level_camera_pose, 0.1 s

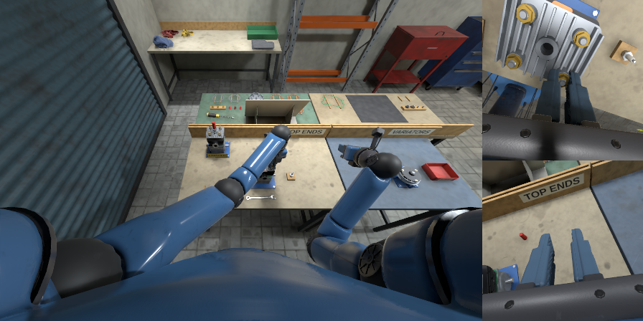R 436 529 420, 12 62 78, 99 0 -16, 24. L 159 697 448, 0 100 0, 98 0 21, 12. Base. Head 0 56. Camera 907, 0 83 56, 100 0 0
R609632355512562578599500484024 L540674362500600500598500521012 B500500500 E500500

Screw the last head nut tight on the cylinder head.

L540674362500600500596500473009
